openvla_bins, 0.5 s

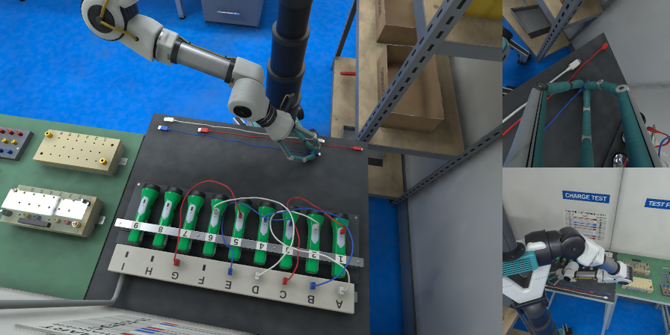R 193 -48 882, 71 41 57, 17 68 -71, 4, tips 0 -12 198, 1 1 197, -9 7 199. Base. Camera 1594, 0 -42 -91

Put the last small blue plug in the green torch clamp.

120 127 109 129 141 155 0 128 128 128 130 129 129 126 128 129 128 128 128
